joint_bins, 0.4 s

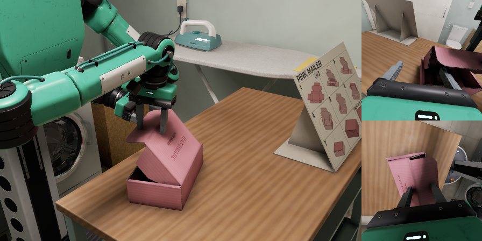R joints 78 26 -82 105 86 -97 -22, 506 -57 185, -13 -2 -99, -97 -19 13, 51. L joints 33 29 -86 133 -37 -106 80, 443 84 139, 93 11 -34, 12 -99 -2, 100. Torso joints 683. Base. Camera 987 -801 633, -42 79 -44, 89 45 -5

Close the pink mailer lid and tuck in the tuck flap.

128 128 128 128 128 128 128 117 144 177 142 146 190 185 107 233 128 128 128 128
